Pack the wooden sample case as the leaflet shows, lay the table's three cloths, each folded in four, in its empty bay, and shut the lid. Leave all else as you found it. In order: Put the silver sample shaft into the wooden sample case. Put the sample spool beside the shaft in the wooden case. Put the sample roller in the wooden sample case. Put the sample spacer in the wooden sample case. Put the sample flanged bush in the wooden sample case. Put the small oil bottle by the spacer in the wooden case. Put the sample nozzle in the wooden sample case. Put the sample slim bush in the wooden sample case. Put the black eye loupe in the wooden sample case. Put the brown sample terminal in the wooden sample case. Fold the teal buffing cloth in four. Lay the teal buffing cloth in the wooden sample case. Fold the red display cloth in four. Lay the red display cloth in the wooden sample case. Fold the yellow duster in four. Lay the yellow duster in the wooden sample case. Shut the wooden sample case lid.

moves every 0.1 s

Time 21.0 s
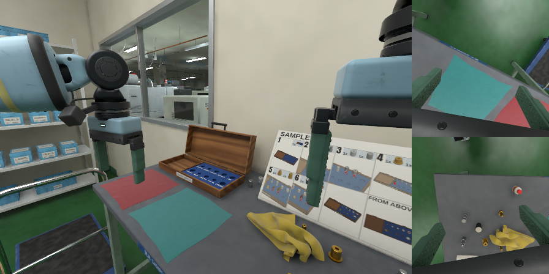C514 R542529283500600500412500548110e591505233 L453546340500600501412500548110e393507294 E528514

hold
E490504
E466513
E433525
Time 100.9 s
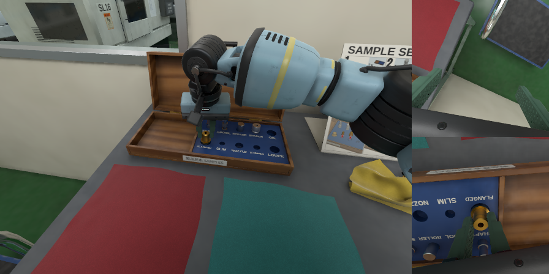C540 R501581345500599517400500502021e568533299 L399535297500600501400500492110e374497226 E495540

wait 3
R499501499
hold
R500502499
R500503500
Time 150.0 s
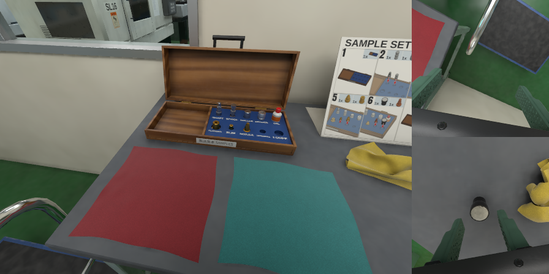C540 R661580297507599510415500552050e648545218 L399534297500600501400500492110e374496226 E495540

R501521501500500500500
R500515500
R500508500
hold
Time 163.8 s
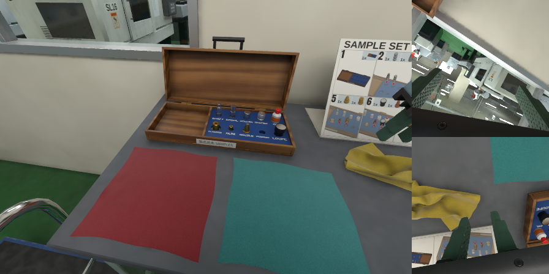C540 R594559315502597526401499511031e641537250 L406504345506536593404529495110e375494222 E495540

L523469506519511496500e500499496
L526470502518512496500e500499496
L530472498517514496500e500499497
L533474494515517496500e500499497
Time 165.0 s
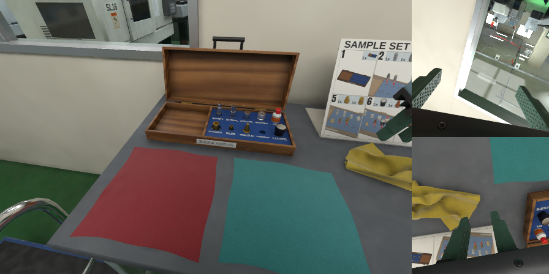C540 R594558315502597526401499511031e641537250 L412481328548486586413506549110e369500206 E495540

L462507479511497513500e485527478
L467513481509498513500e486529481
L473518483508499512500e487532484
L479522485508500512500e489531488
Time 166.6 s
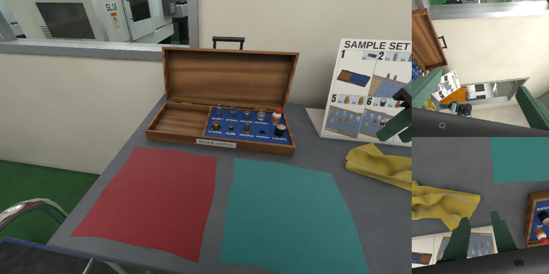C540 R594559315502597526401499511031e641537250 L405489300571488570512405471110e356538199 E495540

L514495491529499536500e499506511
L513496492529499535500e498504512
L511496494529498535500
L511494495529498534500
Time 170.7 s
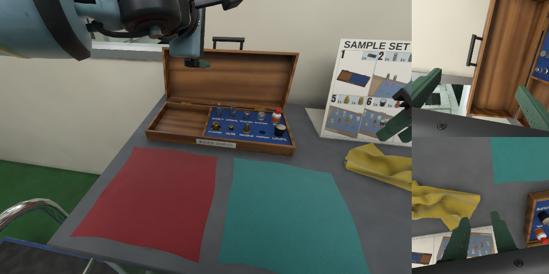C540 R594559315502597526401499511031e641537250 L502520362533534588494594466110e416505276 E495540

L500500500
hold
B501500500
B508497500
B522493500
B536489500
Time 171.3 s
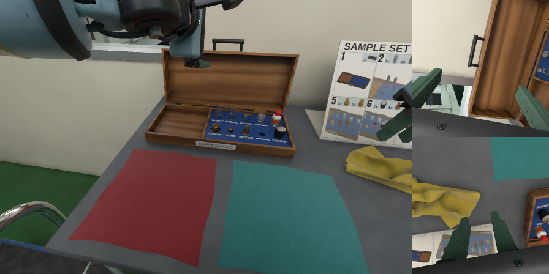C540 R594558316502596526401499511031e641537252 L502519362533533588494594467110e417505278 E495540

L501504506 B542487500
B539487500
B526491500
hold
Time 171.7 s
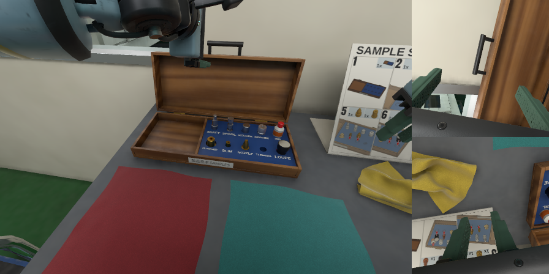C540 R594559315502597525401499511031e641537250 L502521362533534588494594466110e417505276 E495540

hold
hold
hold
hold
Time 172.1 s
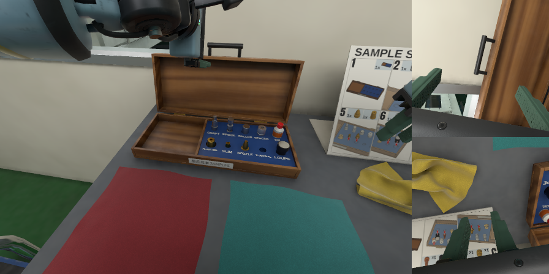C540 R594559315502597526401499511031e641537250 L502520362533534588494594466110e417505276 E495540

hold
hold
hold
hold
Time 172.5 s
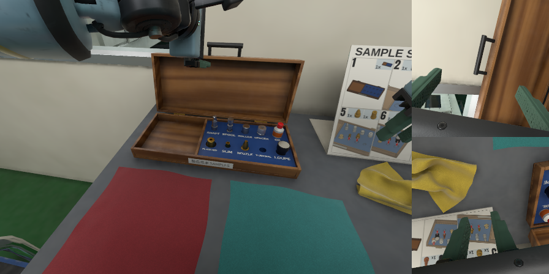C540 R594559315502597526401499511031e641537250 L502520362533534588494594466110e416505276 E495540

L501501503500500500495
L503502506501500500484e504508506
L505504509
L506505513501500500468
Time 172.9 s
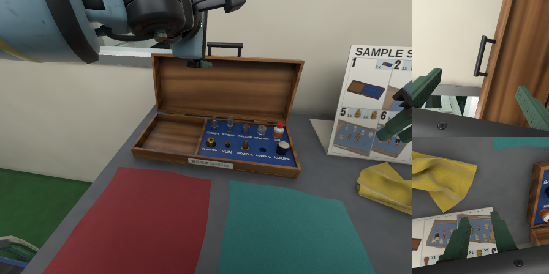C540 R594559315502597526401499511031e641537250 L503521364533533588494594467110e418507278 E495540

L507506517502500500500
L509507520502500500460
L510508522502500499462
L510508522502500499460
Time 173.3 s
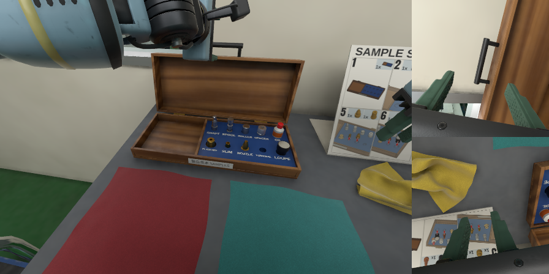C540 R594559315502597526401499511031e641537250 L507524373533531589495595469069e424511282 E495540

L510509522502500500500
L510507521502500500478
L508506518502500499500
L506505515502500500495
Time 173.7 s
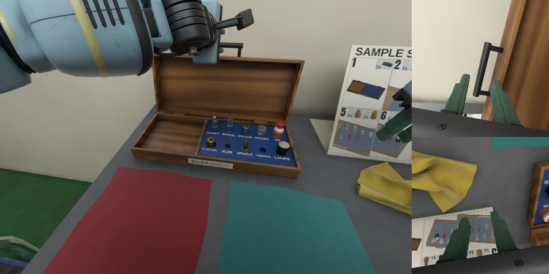C540 R594559315502597526401499511031e640537250 L510527382534528590495596471032e432516285 E495540

L505504511
L504502507
L502501503
hold
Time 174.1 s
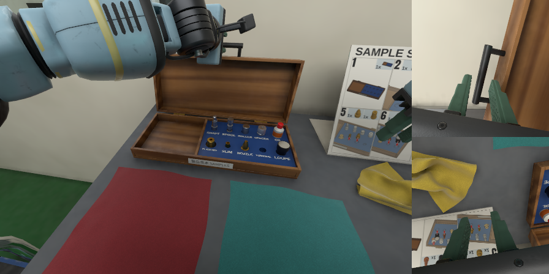C540 R594559315502597526401499511031e640537250 L512528385534528590495596472027e436518286 E495540

hold
L500501501500500499500
L501502503
L502504505
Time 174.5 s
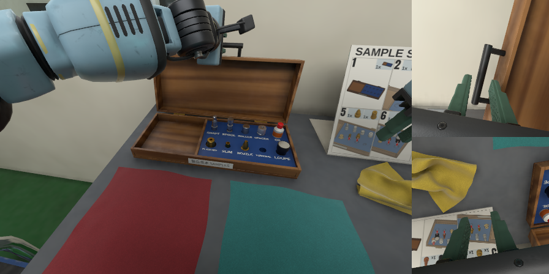C540 R594559315502597526401499511031e641537250 L512529386534527590496596472027e436519286 E495540

L503504507501500500500
L503504509
L504504510
L504505512
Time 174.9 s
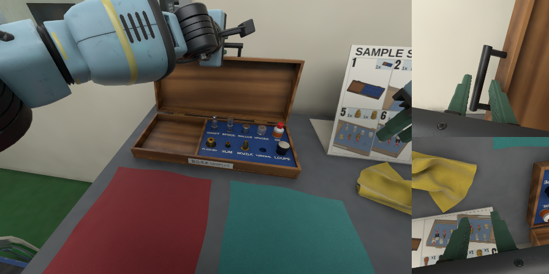C540 R594559315502597526401499511031e641537250 L513531389534527590496596473027e440521287 E495540

L505504512
L504503511
L504502508
L502502506
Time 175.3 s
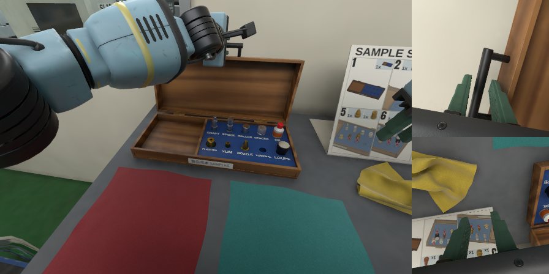C540 R594559315502597526401499511031e641537250 L515532394534527590495596473027e446524287 E495540

L501501504
hold
L501500501
hold
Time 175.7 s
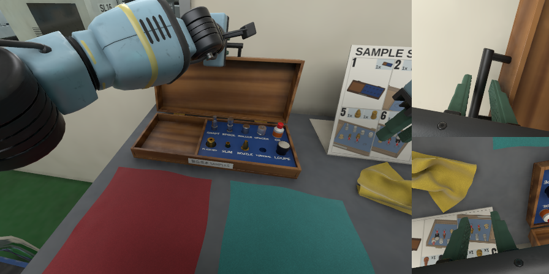C540 R594559315502597526401499511031e641537250 L516532395534527590495596473027e448524287 E495540

hold
L500500500500500500497
hold
hold
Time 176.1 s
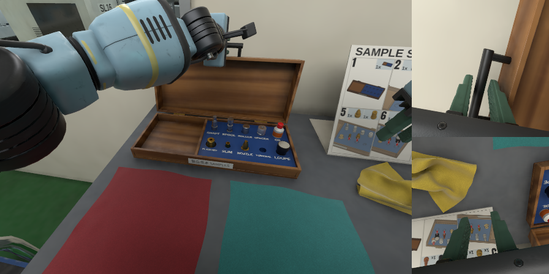C540 R594559315502597526401499511031e641537250 L516532395534527590495596473024e448524287 E495540

L500500500500500500497
hold
L500500500500500500497
hold
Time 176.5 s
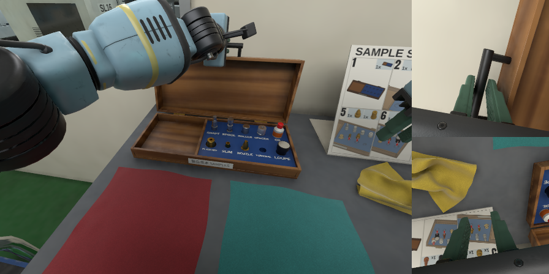C540 R594559315502597526401499511031e641537250 L516532395534527590495596473018e448524287 E495540

L500500500500500500497
hold
L500500500500500500497
hold
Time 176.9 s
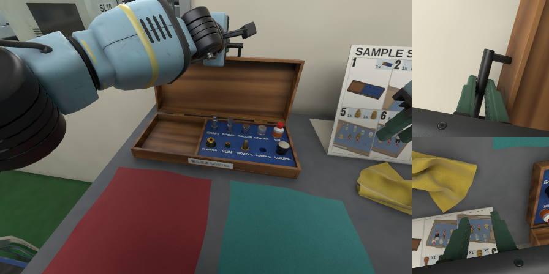C540 R594559315502597526401499511031e641537250 L516532395534527590495596473014e448524287 E495540

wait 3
L499500498
L499499496
L499499493
L498498491499500500500
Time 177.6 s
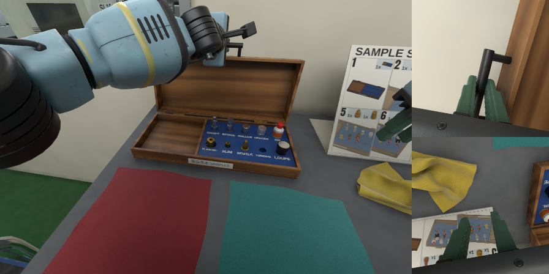C540 R594559315502597526401499511031e641537250 L516532394534527590495596473014e446523287 E495540

L498498488
L497498486498500500500e485490497
L497498483e484487496
L496498481e482488496
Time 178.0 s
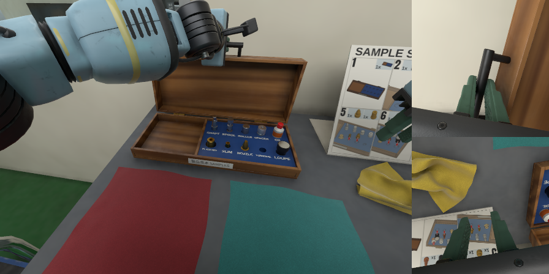C540 R594559315502597526401499511031e641537250 L515530388534528590495596472014e440519286 E495540

L496499479498500500497e481491496
L496500479
L496501479498500500500
L496503479498500500500
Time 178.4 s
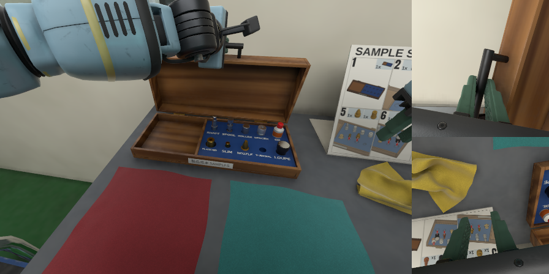C540 R594559315502597526401499511031e640537250 L513529379533529590495596471014e432516285 E495540

L496504479497500500500
L496505479
L496506479497500500508
L496507480497500500500
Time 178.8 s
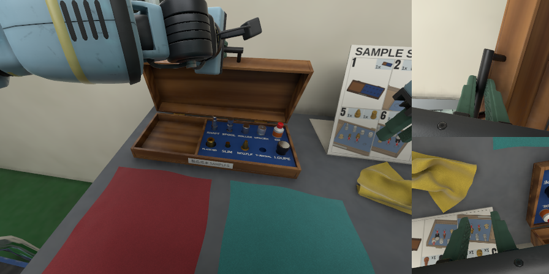C540 R594559315502597526401499511031e640537250 L511530369533531589495595469014e426513283 E495540

L496509480
L496510481497501500500e488496496
L496511481
L496511482497500500500
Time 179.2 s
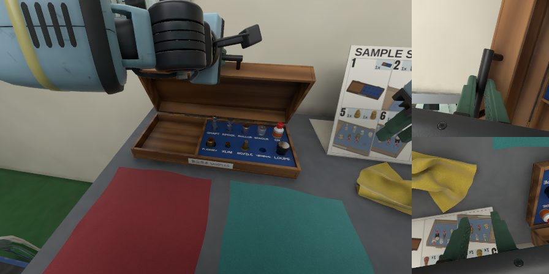C540 R594559316502597526401499511031e641537250 L510532361534533588494594467014e421512281 E495540

L496512482
L496513483497500500508
L497514483497500500500
L497514484
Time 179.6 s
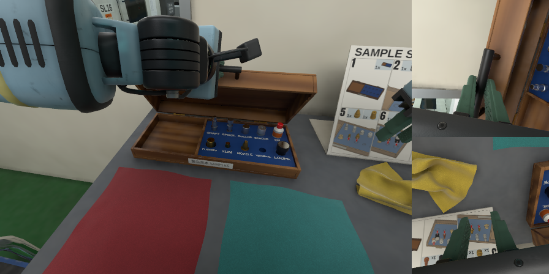C540 R594559316502597526401499511031e641537250 L508536352534534588494594465014e417512280 E495540

L497515484497500501500e495500498
L497516485e496499498
L497516485498499500500
L497516486498499500500
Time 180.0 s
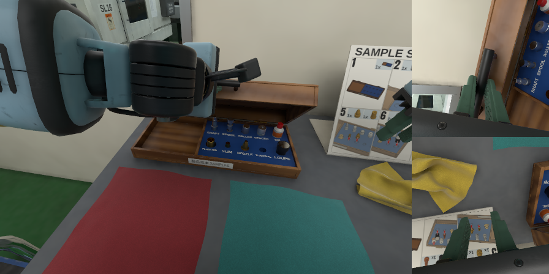C540 R594559315502597526401499511031e641537250 L507541344533536587494593464014e414512280 E495540

L497517487497500500500
L497517487
L497518487498500500500
L497518488498500500500
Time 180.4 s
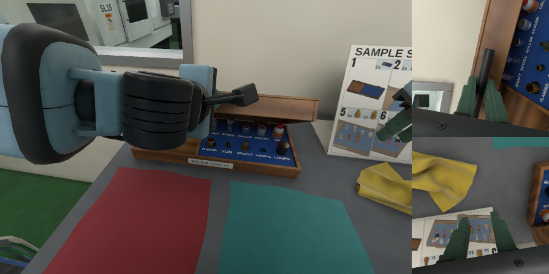C540 R594559315502597526401499511031e641537250 L506548337533539586494592461013e412515280 E495540

L498518489
L498518490498500500500e500503501
L498519490e500503501
L498519490498499500500e501507503
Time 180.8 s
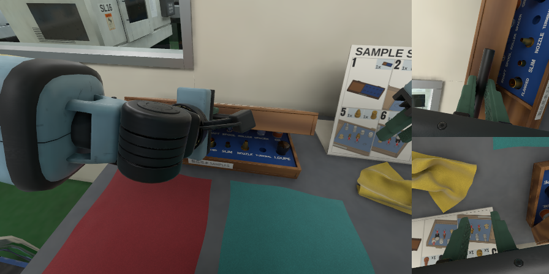C540 R594559315502597526401499511031e641537250 L505554333533540585493591459014e412516280 E495540

L498519491
L498519491498500500500
L498520492
L498520492499500500500
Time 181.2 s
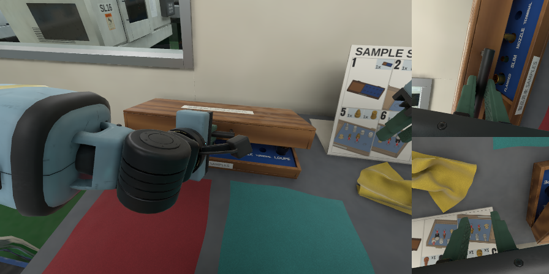C540 R594559315502597526401499511031e640537250 L504563328533543584493590457014e411521282 E495540

L498519493499500500500
L499519494498500500500
L499517495
L499515496499500500500e502505502
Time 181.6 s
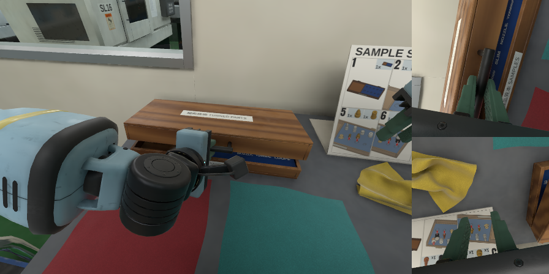C540 R594559315502597526401499511031e641537250 L503572325533544584492589456014e412526284 E495540

L499513497
L499510498499500500500
L499508498
L500505499
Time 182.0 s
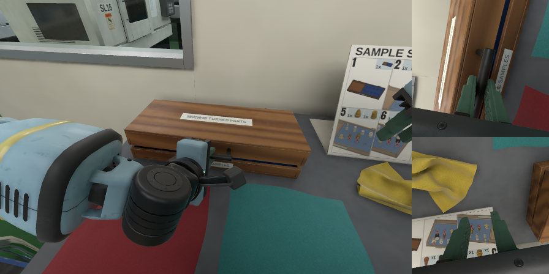C540 R594559315502597526401499511031e640537250 L503576324533545583492589455014e412528284 E495540

hold
hold
hold
R496500503
R492500506
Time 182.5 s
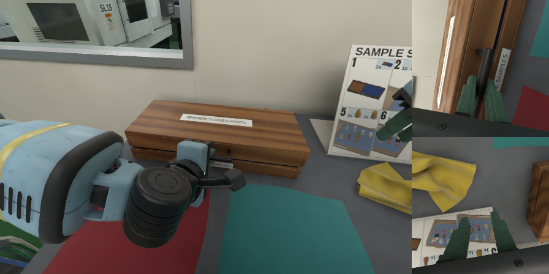C540 R593559316502597526401499511031e640537251 L503577324533545583492589455014e412528284 E495540

R486500511
R481500515
R475500520
R470501523501499500500
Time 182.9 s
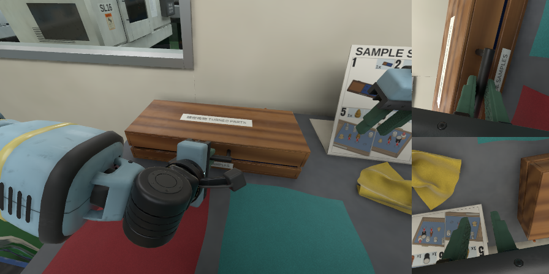C540 R587559321502597526401499511031e636535259 L503577324533545583492589455014e413528284 E495540

R467501525
R467500526
R467500527
R468501527501500500503e473493527
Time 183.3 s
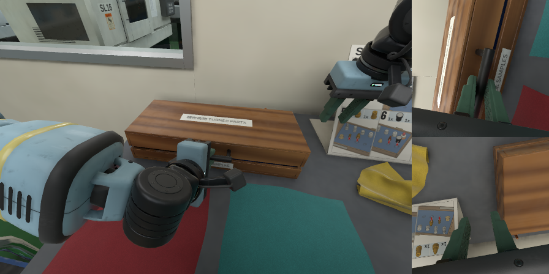C540 R572559333502597526401500510031e625533273 L503577324533545583492589455014e413528284 E495540

R470501529e473492524
R474500530501499500500
R478502532
R482503534
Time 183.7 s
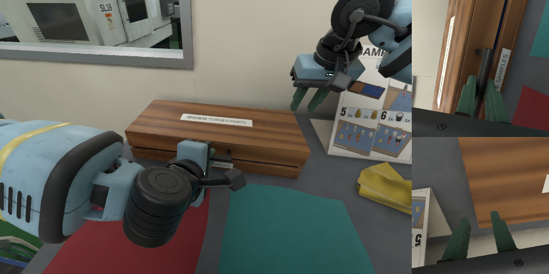C540 R561559347502596527400500510031e613530283 L503577324533545583492589455014e413528284 E495540

R487504536
R491505538
R495505540
R498505541
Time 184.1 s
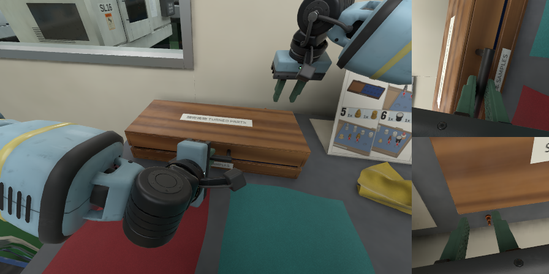C540 R556561363502596527400500510034e600530291 L503577324533545583492589455014e413528284 E495540

R499506541
R499509540
R501515534501500499500
R502521527
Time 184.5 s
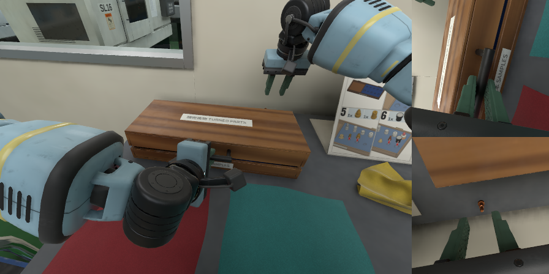C540 R556565380502596527400500510034e584531297 L503577324533545583492589455014e413528284 E495540

R503524519
R503523512
R502518508
R501513505
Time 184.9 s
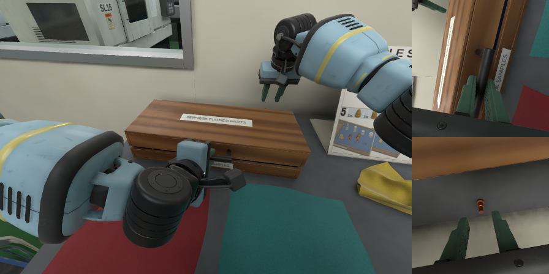C540 R557574386503596528400500510034e578535299 L503577324533545583492589455014e412528284 E495540

hold
R501502500500500500500
hold
R500500500
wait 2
